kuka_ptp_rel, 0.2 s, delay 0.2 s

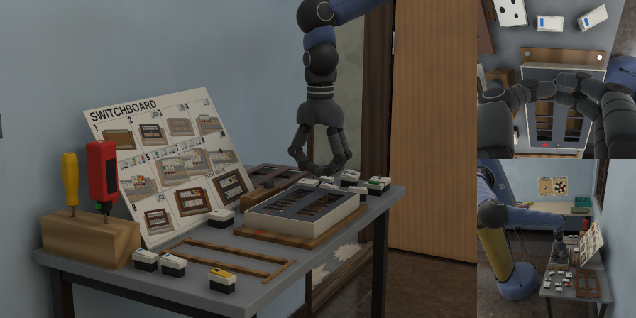R joints 77 55 -105 106 -67 -14 -36, 651 -368 82, 0 0 -100, -100 9 0, 0, tips 0 -12 158, 15 8 160, -15 8 159. Torso joints 814. Camera 137 994 467, 46 -86 -23, -89 -47 -2

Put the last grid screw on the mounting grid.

PTP_REL {A1 -0.19, A2 -0.20, A3 -0.46, A4 -0.21, A5 0.61, A6 -0.22, A7 -0.09}
GRIP(0.4)
